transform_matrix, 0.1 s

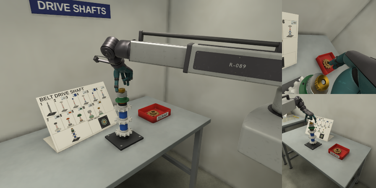R 667 311 315, 0 -1 -100, 61 -79 1, 93, tips 15 -9 122, 24 104 119, 6 105 123, -8 31 78, -18 32 71. Base. Camera -82 680 560, 79 -51 -33, -55 -84 -1
matrix: 0.792 0.611 -0.004 0.667 0.611 -0.792 -0.010 0.311 -0.010 0.006 -1.000 0.315; gripper: 0.093; thumb: 0.015 -0.009 0.122; index: 0.024 0.104 0.119; middle: 0.006 0.105 0.123; ring: -0.008 0.031 0.078; little: -0.018 0.032 0.071
base: 0.000 0.000 0.000

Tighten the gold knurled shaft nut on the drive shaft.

matrix: 0.767 0.642 -0.003 0.672 0.642 -0.767 -0.012 0.302 -0.010 0.007 -1.000 0.344; thumb: 0.015 -0.010 0.122; ring: -0.008 0.031 0.077; little: -0.018 0.033 0.071
